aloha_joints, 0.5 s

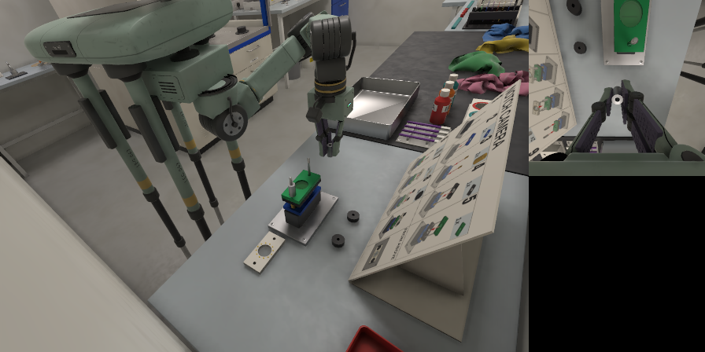R joints -69 110 62 127 58 99 33, 550 -7 143, 0 1 -100, -99 14 0, 13. Torso joints 611. Base. Camera 722 -529 532, -46 62 -64, 86 48 -16
[-1.203, 1.913, 1.084, 2.215, 1.008, 1.728, 0.572, 0.11, 0.611, 0.000, 0.000, 0.000]

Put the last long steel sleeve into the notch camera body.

[-1.032, 1.996, 0.985, 2.181, 0.880, 1.750, 0.370, 0.07, 0.612, 0.000, 0.000, 0.000]
